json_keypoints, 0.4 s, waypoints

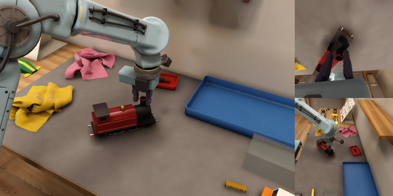R 570 -104 101, 0 0 -100, 9 -100 0, 28. Base. Camera 56 -373 563, 70 36 -62, 47 -88 2
{"arm": {"points": [569.6, -104.5, 220.9, 567.4, -80.6, 100.9, 571.6, -128.1, 100.8]}, "base": [0.0, 0.0, 0.000]}

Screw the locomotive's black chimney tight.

{"arm": {"points": [578.9, -102.5, 221.3, 560.8, -86.8, 101.4, 596.8, -118.0, 101.3]}, "base": [0.0, 0.1, 0.000]}
